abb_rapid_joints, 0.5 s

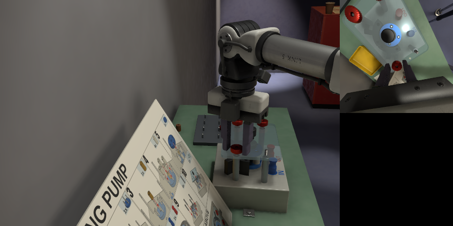R joints -73 104 80 119 73 92 66, 639 82 993, -1 1 -100, -92 40 1, 33. Torso joints 621. Base. Camera 645 715 1348, 19 -90 -40, -98 -18 -5
MoveAbsJ [-73.4,104.0,79.7,119.4,72.8,92.3,66.0], vmax, fine, tool0;
g_MoveTo 33.4;
Set_torso [620.9];
Set_base [0.0,0.0,0.0];

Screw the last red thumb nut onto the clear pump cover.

MoveAbsJ [-72.0,109.6,78.1,117.8,67.2,91.2,31.2], vmax, fine, tool0;
Set_base [0.2,0.1,0.0];
